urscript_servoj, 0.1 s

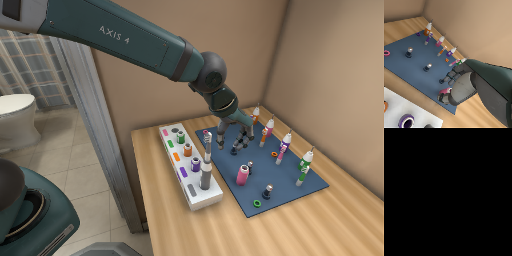R joints 45 14 104 32 -1, 452 -366 128, -9 7 -99, 72 -68 -12, 35, tips 15 22 125, 22 72 125, 4 72 125. Torso joints 516. Base. Camera 53 -459 485, 70 38 -61, 49 -87 2
servoj([0.7769, 0.2398, 1.8153, 0.5591, -0.0232])
rq_move(162)
set_thumb([0.015, 0.022, 0.125])
set_index([0.022, 0.072, 0.125])
set_middle([0.004, 0.072, 0.125])
set_torso([0.516])
set_base([0.000, 0.000, 0.0000])

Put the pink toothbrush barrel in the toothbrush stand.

servoj([0.8355, 0.3271, 1.7165, 0.5861, -0.1600])
rq_move(164)
set_thumb([0.015, 0.021, 0.125])
set_base([0.000, 0.000, -0.0001])
